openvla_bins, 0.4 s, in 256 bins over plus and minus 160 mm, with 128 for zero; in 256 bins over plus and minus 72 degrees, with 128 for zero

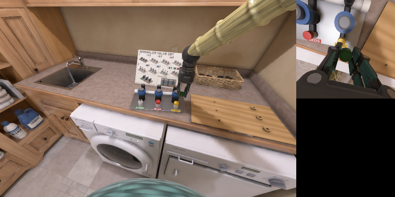R 211 -38 674, 0 77 64, 98 12 -16, 28. Base. Camera 558, 0 -76 -65

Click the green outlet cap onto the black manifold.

52 119 134 128 126 127 0 128 128 128
